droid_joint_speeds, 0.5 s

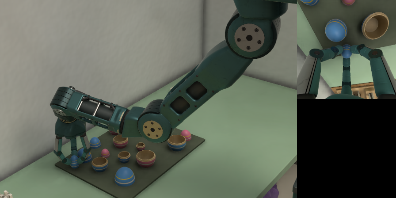R joints -10 34 68 -35 -83 -118, 596 23 44, 0 0 -100, -59 81 0, 20, tips 0 -18 152, 16 9 152, -17 10 152. Torso joints 707. Base. Camera -201 954 869, 44 -77 -46, -88 -48 -3

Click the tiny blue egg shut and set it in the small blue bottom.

[0.08, -0.12, 0.64, -0.06, -0.51, -0.17, 0.96, 0.000, 0.000, 0.000, 0.000, 0.000, 0.000, 0.000, 0.000, 0.000, 0.000, 0.000, 0.000, 0.000]
